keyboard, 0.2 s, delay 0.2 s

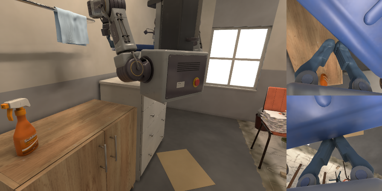R 85 -36 1130, -13 99 -3, -29 0 96, 0. L -180 -36 917, 18 96 20, 74 0 -68, 0. Base. Camera 1204, 1 28 96, 100 -3 0

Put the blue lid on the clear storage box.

B 18 -54 1.8
